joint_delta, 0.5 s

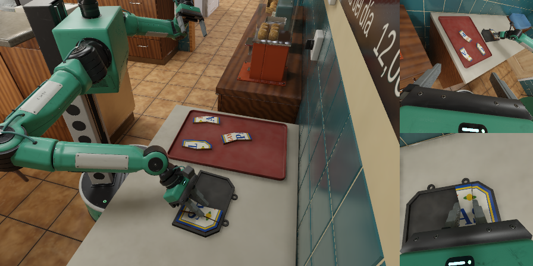R joints 105 109 -118 110 -127 44 43, 453 -696 31, 60 -29 -74, -43 -90 1, 28. L joints 67 34 -36 125 -91 83 32, 474 38 310, 20 -75 -63, -81 -49 32, 110. Torso joints 580. Camera 424 -1145 702, 4 77 -64, 100 -7 -1

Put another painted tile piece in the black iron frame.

R499495477524381515563472 L500500500499500500500500
